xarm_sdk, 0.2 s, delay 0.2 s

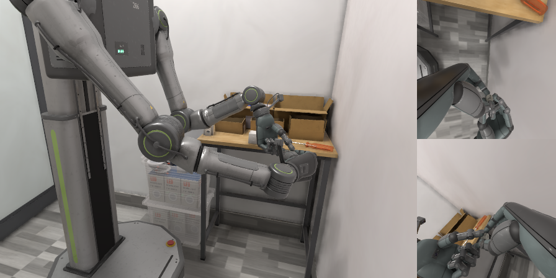R 689 104 821, -30 95 -13, 95 31 4, 5, tips 18 40 148, 19 73 149, 8 52 81, -12 48 73, -25 48 66. L 680 117 822, 67 -66 -35, 9 -40 91, 8, tips 18 -37 148, 19 -72 149, 8 -53 80, -12 -50 71, -26 -48 64. Camera 635 -775 1136, -26 91 -31, 96 28 2
right.set_servo_cartesian([688.8, 103.6, 821.4, 161.2, -82.3, 126.7])
right.set_gripper_position(36)
right.move_thumb(18.3, 39.9, 147.8)
right.move_index(19.1, 73.0, 149.1)
right.move_middle(7.6, 52.1, 81.4)
right.move_ring(-11.8, 47.8, 72.9)
right.move_little(-24.8, 47.7, 65.9)
left.set_servo_cartesian([679.8, 117.4, 821.9, 111.0, -12.2, 40.9])
left.set_gripper_position(57)
left.move_thumb(18.3, -36.6, 148.1)
left.move_index(18.7, -71.6, 149.3)
left.move_middle(7.9, -52.7, 80.1)
left.move_ring(-11.8, -49.9, 70.8)
left.move_little(-25.8, -48.2, 64.3)

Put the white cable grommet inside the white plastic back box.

right.set_servo_cartesian([688.9, 103.6, 821.5, 161.2, -82.3, 126.7])
right.set_gripper_position(0)
right.move_thumb(19.1, 50.5, 144.6)
right.move_index(20.5, 62.9, 146.0)
right.move_middle(7.7, 52.2, 76.1)
right.move_ring(-11.7, 49.1, 68.0)
right.move_little(-25.1, 48.0, 62.3)
left.set_servo_cartesian([678.5, 119.7, 822.6, 111.0, -12.2, 40.9])
left.set_gripper_position(85)
left.move_thumb(18.3, -33.1, 148.0)
left.move_index(18.3, -75.7, 149.1)
left.move_middle(7.8, -52.6, 80.1)
left.move_little(-24.9, -48.1, 63.5)
